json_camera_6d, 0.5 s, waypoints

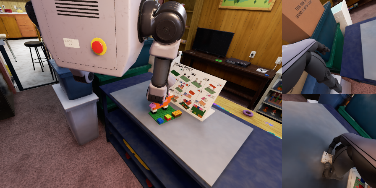R 100 40 1122, -5 84 54, -79 -37 49, 15, tips 16 25 108, 23 65 110, 5 43 71, -11 40 63, -27 38 57. L -294 -314 1007, -5 84 53, -27 50 -82, 96, tips 15 12 123, 26 -105 124, 5 -106 125, -16 -106 122, -40 -102 103. Base. Camera 642, 5 -84 -53
{"right": {"position": [0.100, 0.040, 1.122], "rotation": [-0.612, 0.399, -0.683, -0.789, -0.367, 0.493], "gripper": 0.015, "thumb": [0.016, 0.025, 0.108], "index": [0.023, 0.065, 0.110], "middle": [0.005, 0.043, 0.071], "ring": [-0.011, 0.040, 0.063], "little": [-0.027, 0.038, 0.057]}, "left": {"position": [-0.294, -0.314, 1.007], "rotation": [0.963, 0.187, -0.196, -0.265, 0.504, -0.822], "gripper": 0.096, "thumb": [0.015, 0.012, 0.123], "index": [0.026, -0.105, 0.124], "middle": [0.005, -0.106, 0.125], "ring": [-0.016, -0.106, 0.122], "little": [-0.040, -0.102, 0.103]}, "base": [0.000, 0.000, 0.000]}

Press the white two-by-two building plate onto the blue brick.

{"right": {"position": [0.099, 0.013, 1.096], "rotation": [-0.606, 0.396, -0.690, -0.794, -0.359, 0.491], "gripper": 0.012, "thumb": [0.016, 0.025, 0.108], "index": [0.023, 0.064, 0.109], "middle": [0.005, 0.043, 0.071], "ring": [-0.011, 0.040, 0.063], "little": [-0.027, 0.038, 0.057]}, "left": {"position": [-0.294, -0.314, 1.007], "rotation": [0.963, 0.187, -0.196, -0.265, 0.505, -0.822], "gripper": 0.096, "thumb": [0.015, 0.012, 0.123], "index": [0.026, -0.105, 0.124], "middle": [0.005, -0.106, 0.125], "ring": [-0.016, -0.106, 0.122], "little": [-0.040, -0.102, 0.103]}, "base": [0.000, 0.000, 0.000]}
